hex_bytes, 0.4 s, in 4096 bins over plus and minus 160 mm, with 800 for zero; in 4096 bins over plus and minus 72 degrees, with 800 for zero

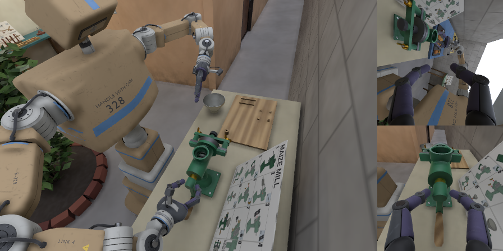R -84 586 273, 39 43 82, 90 0 -44, 39, tips 0 -28 146, 0 27 147. L -30 428 569, -25 38 -89, 9 -90 -42, 41, tips 0 29 146, 0 -29 146. Base. Camera 754, -10 72 69, 99 14 0

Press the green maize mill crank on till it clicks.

800800800800800800E3280084F7F58007927EF800800800800800800AC1800800800800800800800800800
